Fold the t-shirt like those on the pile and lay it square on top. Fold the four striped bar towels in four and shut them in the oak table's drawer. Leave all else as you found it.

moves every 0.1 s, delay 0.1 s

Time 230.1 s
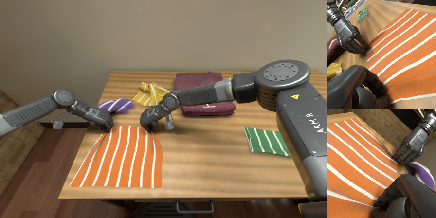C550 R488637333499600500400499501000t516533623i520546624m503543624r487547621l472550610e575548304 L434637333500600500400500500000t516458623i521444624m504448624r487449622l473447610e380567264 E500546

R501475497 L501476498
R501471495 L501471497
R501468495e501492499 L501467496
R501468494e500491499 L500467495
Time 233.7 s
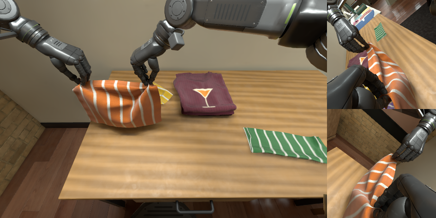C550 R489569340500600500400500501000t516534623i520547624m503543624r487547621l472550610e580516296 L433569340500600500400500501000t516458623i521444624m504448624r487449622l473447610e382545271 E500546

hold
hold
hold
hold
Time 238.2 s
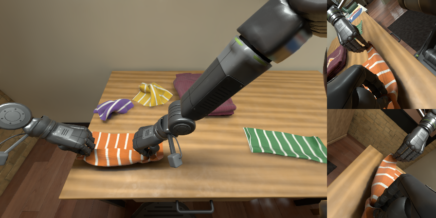C550 R490615296500600500400500501000t516534623i520547624m503543624r487547621l472550610e555501290 L433615297500600500400500501000t516458623i521444624m504448624r487449622l473447610e368552233 E500546

R496504513 L499503517
R498506518e557565532 L500504521
R500508520e553568528 L500506523
R500509519e540563522 L501508523
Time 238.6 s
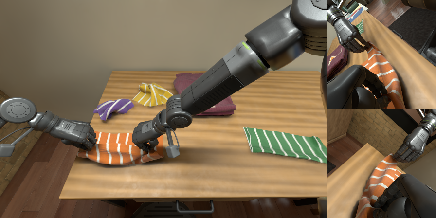C550 R488616304500600499400500500000t516534623i520547624m503543624r487547621l472550610e570515297 L432616304500600500400500501000t516458623i521444624m504448624r487449622l473447610e369555240 E500546

R500510518501501501500e526554516 L501510522
R499512517e518550513 L500512520
R499514517e515549511 L500514519e509511528
R500514517e510548510 L501514520
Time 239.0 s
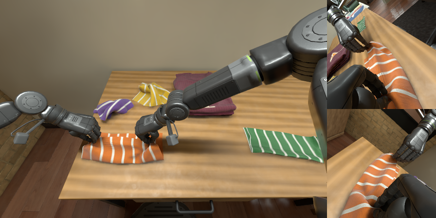C550 R489621313499600499400499501000t516534623i520547624m503543624r487547621l472550610e576527301 L432621313500600500400500501000t516458623i521444624m504448624r487449622l473447610e371558248 E500546

R501516516e508545508 L502517519
R500517516501500500500e505544507 L501518518
R500518515e501542506 L500518516
R500520512e500541505 L500520513
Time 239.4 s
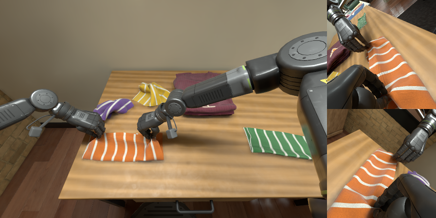C550 R489627320499600499400499501000t516534623i520547624m503543624r487547621l472550610e578538303 L432627321500600500400500501000t516458623i521444624m504448624r487449622l473447610e374561255 E500546

R500518509e498538504 L501518511
R500517507e498537503 L501517508
R500513504 L501513505
R500510502 L501510503
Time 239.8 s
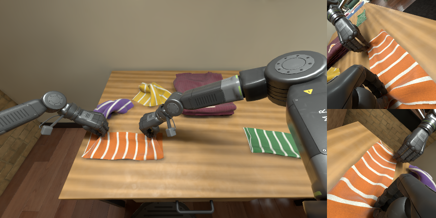C550 R489634325499600499400499501000t516534623i520547624m503543624r487547621l472550610e577545304 L432634326500600500400500501000t516458623i521444624m504448624r487449622l473447610e376564259 E500546

L501506501
hold
hold
R500500497
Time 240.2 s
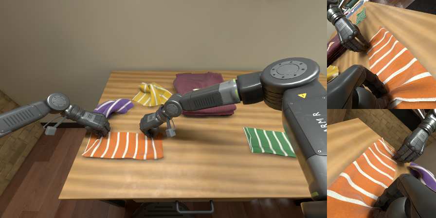C550 R489636326499600499400499501000t516534623i520546624m503543624r487547621l472550610e577547304 L432636327500600500400500501000t516458623i521444624m504448624r487449622l473447610e377565259 E500546

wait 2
R501500498r500501500 L499500498t502478490
R502501498t501515495i500495498m501503500r499508502l498506501 L498501498t501488494i500505498m500499499r500494501l499494501
R503501498t500496500i501516502m499520503r498523503l498520502 L498501498t500509501i500490501m499486501r500485501l498483501
R504500497t499481501i501533502m500532502r498534502l499528501 L498501499t499527502i500479501m500475501r499474501l499473500
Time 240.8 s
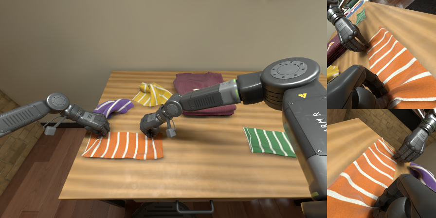C550 R489636326499600500400499501000t516534623i521548625m504545624r487551622l471552610e578547304 L432636327500600500400500501000t516458622i521443624m504446624r487446622l472444610e377565259 E500546

R504500497t500476502i499530501m500531501r501523500l502527498 L497500499t499532502i500477501m500478501r500474499l501477499
R504500498t500481501i499518499m501518499r502510498 L497500498t499523501m500484500r501483499
R504500498t500492500i500508498m501509499r502505498 L496500498l501494499
R504500497 L497500498t500502500
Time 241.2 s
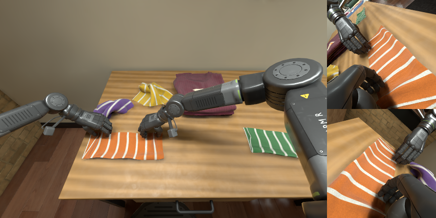C550 R491636326499600500400499501049t515513624i521577626m504578625r487577623l472582609e579547303 L430636327500600500400500501051t515487624i521420625m504421625r487419622l472419610e376565259 E500546

R504500497i500503500 L497500499
R503500497t500501500 L497500498
R503500497 L497500498
R504500497 L497500498
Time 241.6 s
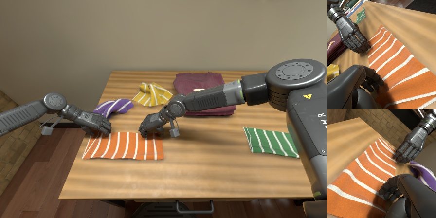C550 R492636326499600500400499501053t515512624i521581625m504581625r488582622l472583609e581547303 L429636327500600500400500501053t515488624i521419625m504419625r488419622l472417609e376565258 E500546

R505500498 L497500498
R504500498 L497500498
R503499498 L498500499
R502499497 L498499499
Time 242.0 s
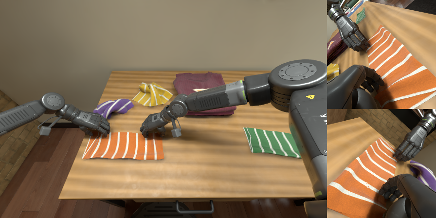C550 R494636326499600500400499501053t515513624i521581625m504581625r488582622l472583609e582547303 L427636327500600500400500501053t515487624i521419625m504419625r488419622l472417609e376565258 E500546

R502497497 L499497499
R502494498 L499495498
R501489498 L500490498
R501484498 L500485498
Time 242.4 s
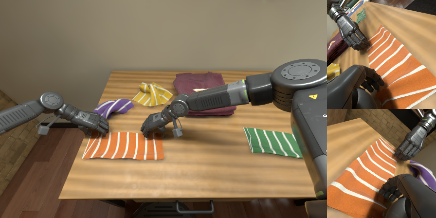C550 R494634326499600500400499501053t515513624i521581625m504581625r488582622l472583609e583546302 L426635327500600500400500501053t515487624i521419625m504419625r488419622l472417609e375564257 E500546

R500478497e500499500 L501477498
R500473498501501499500 L500473499500499500500
R499472501501504499500 L498471503500496500500
R499472504500507500500 L496472507500493500500
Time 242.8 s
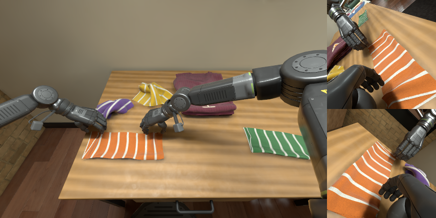C550 R494625326500600500400500502053t515513624i521581625m504581625r488582622l472583609e584538301 L426625327500600500400500500053t515487624i521419625m504419625r488419622l472417609e374561256 E500546

R499468509500511500500 L493467512500489500500e506493515
R498464512500513500500 L491464516500487500500e507491517
R497468513501515500500 L490468518500485500500
R496476513501515500500 L491477518500484500500
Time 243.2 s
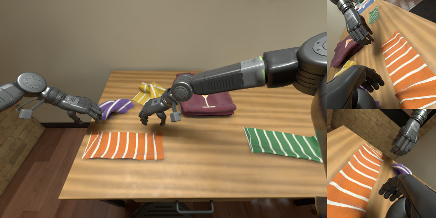C550 R494612331499600500401499517053t515513624i521581625m504581625r488582622l472583609e583526299 L423612333500600500401500485053t515487624i521419625m504419625r488419622l472417609e374556255 E500546

R497484512501515499500e483489501 L492484518500484500500
R497487513501515499500e482493502 L492487518500484501500
R497489513501515500500e483495502 L492488518500484501500
R496490512500514500500e485502504 L491490518501484500500
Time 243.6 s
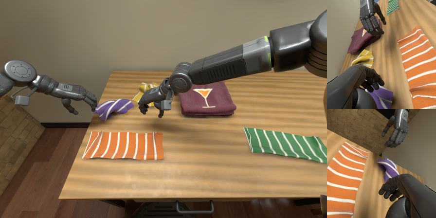C550 R492605337500600500407500537053t515513624i521581625m504581625r488582622l472583609e577515296 L419605341500600500407500463053t515487624i521419625m504419625r488419622l472417609e374555257 E500546

R496491512500514500500e486507506 L492491518501483500500
R497493512501514500500e491513508 L492492518500483500500
R497494512501514500500e493516509 L493494518500483500500
R497496511501514500500e494519510 L494495518501484500500
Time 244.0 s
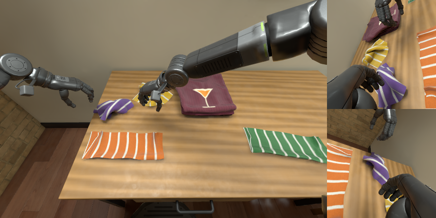C550 R491602343500600500416500555053t515513624i521581625m504581625r488582622l472583609e572511295 L415602349500600499418500443053t515487624i521419625m504419625r488419622l472417609e375554259 E500546

R497497510501512500500e494523512 L494497516501485501500
R498498508501511500500e496524512 L495497514500486501500
R499500506500508500500e497524512 L496498510500490500500
R499501503500506500500e496524512 L498499506501493500500
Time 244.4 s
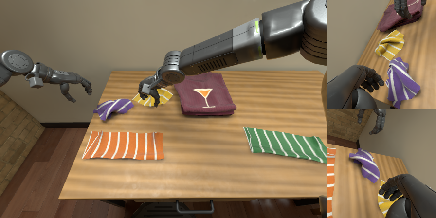C550 R490600348500600500426500568053t515513624i521581625m504581625r488582622l472583609e570513296 L413600356500600499431500427053t515487624i521419625m504419625r488419622l472417609e376553260 E500546

L500500502501496500500
hold
hold
hold
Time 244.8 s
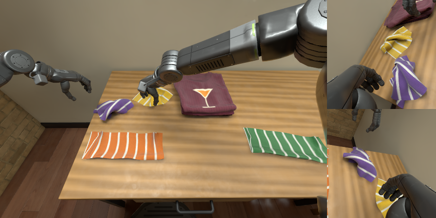C550 R490600350500600500429500570053t515513624i521581625m504581625r488582622l472583609e570514297 L412600358500600500435500424053t515487624i521419625m504419625r488419622l472417609e376553261 E500546

hold
B503500505
B511499518
B523497537
B532496552
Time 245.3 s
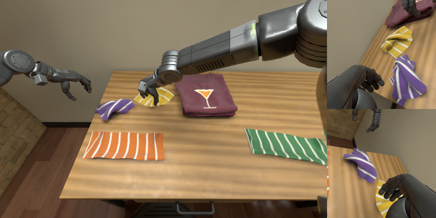C550 R490600350500600500429500570053t515513624i521581625m504581625r488582622l472583609e569514301 L412600358500600501435501424053t515487624i521419625m504419625r488419622l472417609e376553262 E500546

B537496559
L501501500 B537497557
R500499495 B531497549
B521498534
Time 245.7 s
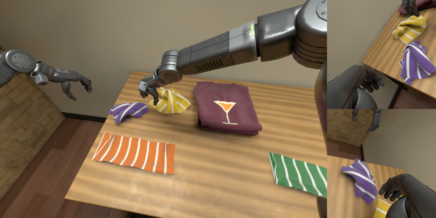C550 R489601350500600499429501570053t515513624i521581625m504581625r488582622l472583609e568514298 L412601358500600500435500424053t515487624i521419625m504419625r488419622l472417609e375553259 E500546

B509499516
hold
hold
hold
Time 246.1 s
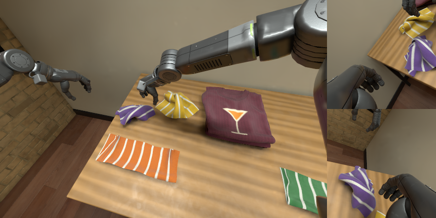C549 R487600352500600500429500570053t515513624i521581625m504581625r488582622l472583609e564515301 L410599360500600501435500424053t515487624i521419625m504419625r488419622l472417609e372554265 E500546

hold
hold
R502500498 L502499498500500501500
hold
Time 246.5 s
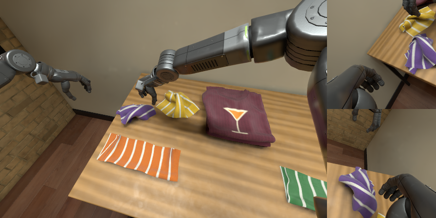C549 R487600353500600500429500570053t515513624i521581625m504581625r488582622l472583609e565516301 L410600361500600500435500424053t515487624i521419625m504419625r488419622l472417609e374553266 E500546

R498500498
hold
L498501499
R499502499t500503500i500497500m500497500r500497499l500496500 L500500498
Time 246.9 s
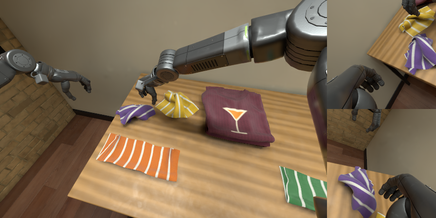C549 R487600353500600500429500570053t515513624i521581625m504581625r488582622l472583609e565516301 L409600361500600500435500424053t515487624i521419625m504419625r488419622l472417609e374554266 E500546

R498507503500498500500t500505500i500495500m500495500r500495500l500493500e508524509 L502498497498500498500
R497514509500496500500r500495500e511538513 L503496496497499495500
R495522515500493500500t500504500i500495500m500495500r500495500e511553516 L504494495495498493500
R495527519500492500500t500502500i500499500m500499500e506558515 L505493494493497491500
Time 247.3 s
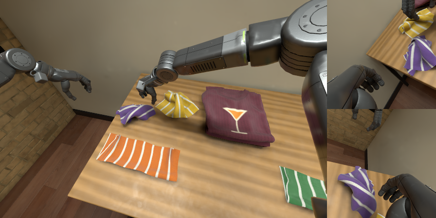C549 R486604356500600500426500567044t515517624i521576625m504576625r488577622l472577609e566526305 L411599360504600497435500424053t515487624i521419625m504419625r488419622l472417609e374554266 E500546

R495528518500492500500t500512498i500494499m500497499 L506492492492497490500
R495526515501494500500t500502500i500498500m500499500r500499500 L507491491492496489500
R496526508501496500500t500507499i500495499m500497499 L506493490492496490500
R497525503501497500500t500496501i500501500m500500501 L506492490492496490500
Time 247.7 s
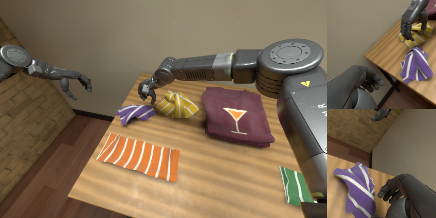C549 R485615363500600500420501560034t515524623i521572625m504573625r488574622l472576609e565541308 L414596357517598487439500421053t515487624i521419625m504419625r488419622l472417609e374553266 E500546

R498524500 L506492490493496489500
R498523498 L506493490493496489500
R498520497 L505494490493495490500
R499516497e498517501 L504495490494496492500
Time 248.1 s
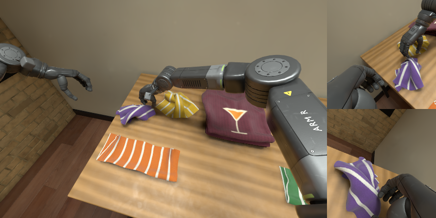C549 R484625364500600500419500558037t515521624i521573625m504573625r488574622l472576609e563548308 L418592353532592479444500417053t515487624i521419625m504419625r488419622l472417609e374554265 E500546

R499512497e499514500 L503496492496497494500
R499510497e498514501 L502498494497498495500
R499511497500500500500e500516500 L501499496
R499515497e499520500
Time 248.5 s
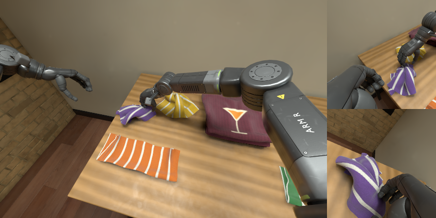C549 R484629364500600500419500558037t515521624i521573625m504573626r488574622l472576609e562550309 L420590351540588475447500415053t515487624i521419625m504419625r488419622l472417609e373554264 E500546

R499517498e499521499
R499515497
R499513497
R499511496
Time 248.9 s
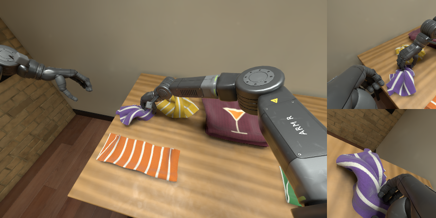C549 R484635364500600500419500558037t515521624i521573625m504573625r488574622l472576609e561554309 L420590351541588475447500415053t515487624i521419625m504419625r488419622l472417609e373554264 E500546

Ri501501501
hold
Rm499503500
Ri501503501m499503501
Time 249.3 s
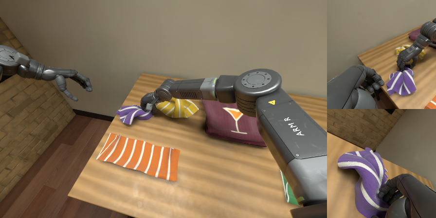C549 R484636365499600501419499558036t515521624i521572625m504572625r488574622l472576609e561555309 L420590351541588475447500415053t515487624i521419625m504419625r488419622l472417609e373554265 E500546

hold
R500506496m499503501
Ri501504501m500504501 L498501499
L497501499
hold
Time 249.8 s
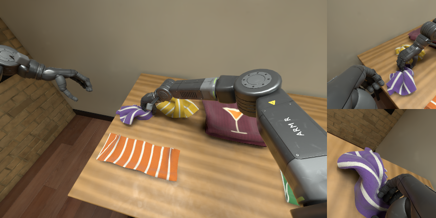C549 R484636365499600501419499558036t515521624i521572625m504572625r488574622l472576609e561555309 L419590351541588475447500415053t515487624i521419625m504419625r488419622l472417609e373554265 E500546

Ri501504501m499504502 L497501499
Ri501505501
hold
Rm499505501
Ri501505501
R500507496499500499500
R500506495502500503500i501506501m499505502
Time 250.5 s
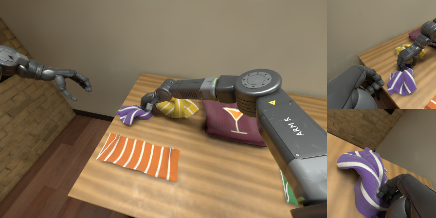C549 R484636365499600501419499558037t515521624i521572625m504573625r488574622l472576609e561555309 L419590351541588475447500415053t515487624i521419625m504419625r488419622l472417609e373554265 E500546

R501506494505500507500
R501506493505500506500
hold
L499501499
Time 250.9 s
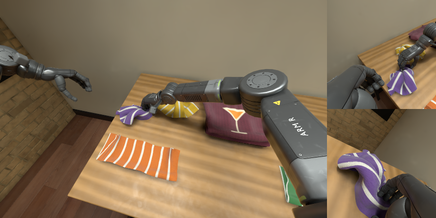C549 R484637365491599507419488557039t515521624i521576626m504575626r488574622l472576609e565555309 L419590351541588475447500415053t515487624i521419625m504419625r488419622l472417609e373554264 E500546

Ri500501500m500501500
Rt500499501
Ri500499500m500500499l500498500
R498504495t500504501i500494500m500494500r500495500l500494500
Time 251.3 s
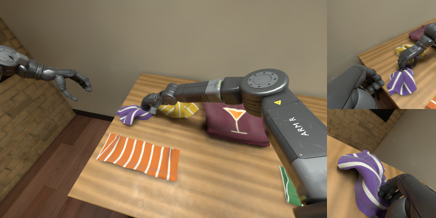C549 R484637365491599507419489558040t515521624i521576626m504576626r488574622l472576609e565555309 L419590351541588475447500415053t515487624i521419625m504419625r488419622l472417609e373554265 E500546

R497505496t500504500i500493500
R497505497t500505500i500493500r500495500l501494500
R497505497t500507499i500492499m500494499r500495500l501494500
R497505497i500492499m500494499r500495500
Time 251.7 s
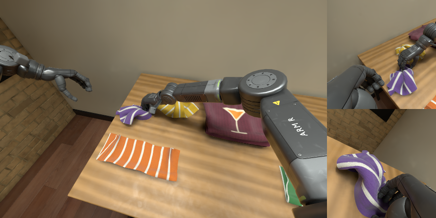C549 R484637365491599506419489558030t515524625i521569626m504569626r488568622l473568609e564555309 L419590351541588475447500415053t515487624i521419625m504419625r488419622l472417609e373554264 E500546

R497505496t500505500i500492500m500494500r500495500l500495500
R498504496t500504500i500494500m500495500r500495500l500496500
R498504496t500504500i500499500m500495500r500495500l500496500
R497505496t500505500m500494500r500495500l500496500
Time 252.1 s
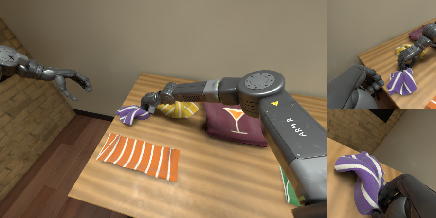C549 R483636366490599507419488558019t515529625i521564626m504563625r488562622l473563609e563556309 L419590351541588475447500415053t515487624i521419625m504419625r488419622l472417609e373554264 E500546

R497505497t500505500m500495500r500495500l500496500
R497504497t500505500m500494500r500495500l500496500
Rt500506499m500494499r500494500l500496500
R498503497t499507499m500494499r500494500l500496500
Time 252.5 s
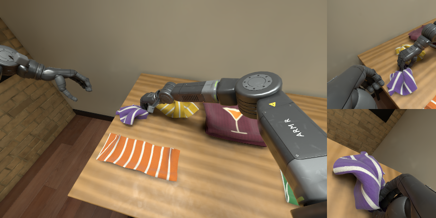C549 R482636367491599507419489558012t516533625i521562625m504557626r488557622l472558609e562557309 L419590351541588475447500415053t515487624i521419625m504419625r488419622l472417609e373554265 E500546

Rm500494499r500494499l500496500
R498503496t499506500m500495500r500494499l500496500
R499502496t499506499m500495500r500494499l500496500
Rt499507499m501494499r500495500l500495500
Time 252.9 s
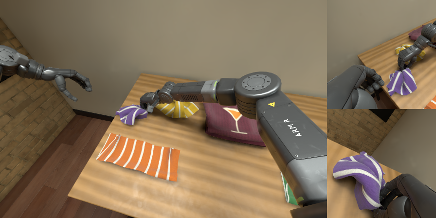C549 R481636367491599506419489558007t516536625i521562625m503553626r488551622l472553609e562557309 L419590351541588475447500415053t515487624i521419625m504419625r488419622l472417609e373554264 E500546

Rt499504499i500501500m501498499r500501500l500498500
Rt500515495i500495499m501496498l500502500
Rt502525490i500489497m500494497r500502500
Rt503531486i500486495m500492496l500502500
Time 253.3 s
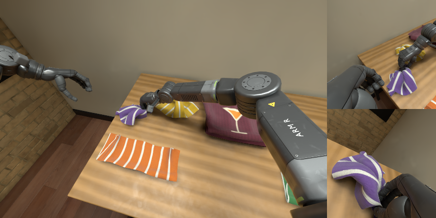C549 R481636367491599506419489558000t516540624i521559624m504551626r488551622l472553609e562557309 L419590351541588475447500415053t515487624i521419625m504419625r488419622l472417609e373554264 E500546

Rt503528487
hold
Rt503527487m502491495
hold
R498498495
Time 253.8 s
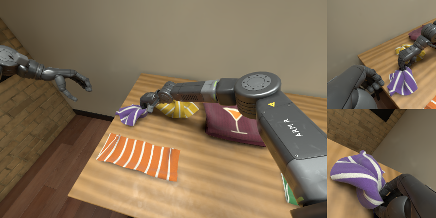C549 R481636367491599506419489558000t516542624i521559624m504552626r488551622l472553609e562557309 L419590351541588475447500415053t515487624i521419625m504419625r488419622l472417609e373554264 E500546

R498490495499500499500
R498479496499500498500e502493501
R497467496498500498500e504485500
R496461494498500497500 L499500498500499499500
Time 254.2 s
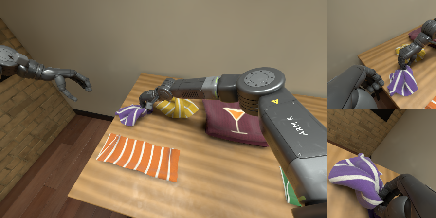C549 R481629366493600505419492558000t516542624i521558624m505553626r488551622l472553609e562551308 L419590351541588475447500415053t515487624i521419625m504419625r488419622l472417609e373554264 E500546

R495459493498499497500 L498500497
R495459492499498497500 L498501496499498498500
R494459491499496497500 L498501496499497498500
R494461490498495497500e502487498 L498502496498497497500
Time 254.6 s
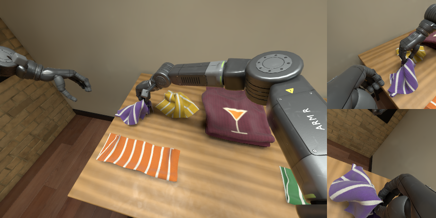C549 R480613364497600503417496556000t516542624i521558624m505553626r488551622l472553609e563542308 L419590350543587475450500413053t515487624i521419625m504419625r488419622l472417609e372554263 E500546

R494461489498495498500e501489499 L497501496498497497500
R494460489499494498500e503490498 L497502495498496497500
R494461489499494498500e502494499 L497501495499495496500
R495461489499494499500m500489495e502493499 L498501495499496496500
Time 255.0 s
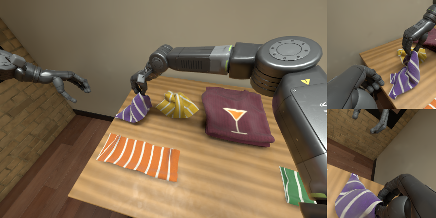C549 R478597361500600500413499549000t516542624i521558624m505553626r488551622l472553609e563534307 L418591349548584475455500411053t515487624i521419625m504419625r488419622l472417609e371555260 E500546

R496461489500493499500e503493498 L498501496498496496500
R498460490500492500500e504493498 L498501496498496496500
R499459489500491500500 L499501496498495495500
R500460489500490500500 L500502496498495494500
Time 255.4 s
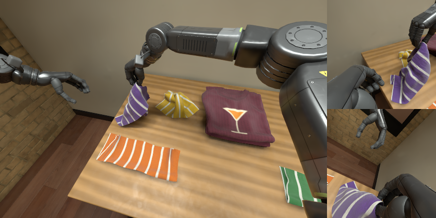C549 R477581357500600500408500539000t516542624i521558624m504553626r488551622l472553609e564528306 L418590348554581476460500408053t515487624i521419625m504419625r488419622l472417609e370555258 E500546

R500459488500489500500 L501501496497495494500
R502459488500488500500 L501501495497495494500
R503460488500487500500e500494498 L502502495498494493500
R503462488500487499500 L503502495498494493500
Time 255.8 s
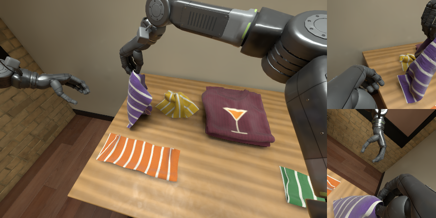C549 R479565353500600500403500524000t516542624i521558624m504553626r488551622l472553609e565524304 L420590346563575478467500406053t515487624i521419625m504419625r488419622l472417609e369556255 E500546

R503462487500487499500 L504502494498494493500
R504464487499487500500 L503502494498495493500
R506465488500487500500 L504502494498495492500
R508468487500486500500 L505502493498495492500
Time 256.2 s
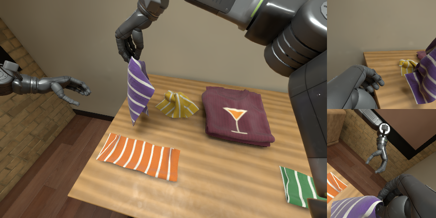C549 R481550349500600500400500506000t516542624i521558624m504553626r488551622l472553609e563520303 L422590345571567481474500403053t515487624i521419625m504419625r488419622l472417609e368556252 E500546

R511469486500486500500e497493498 L507501492498495492500
R515470485500486500500 L508501490498495493500
R519470484500486499500 L510502489499495492500
R523473483500486499500 L512502488499495492500
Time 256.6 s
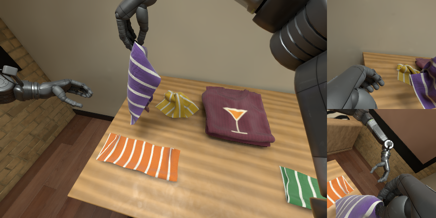C549 R487537343500600500401500486000t516542624i521558624m504553626r488551622l472553609e563516301 L426590342579559485481500402053t515487624i521419625m504419625r488419622l472417609e367556247 E500546

R527474482500485500500 L514502488499495492500
R528476482500485500500 L515502488499495492500
R527480484499487499500 L514502489499496492500
R523484486499489499500e508497497 L512502490499497493500
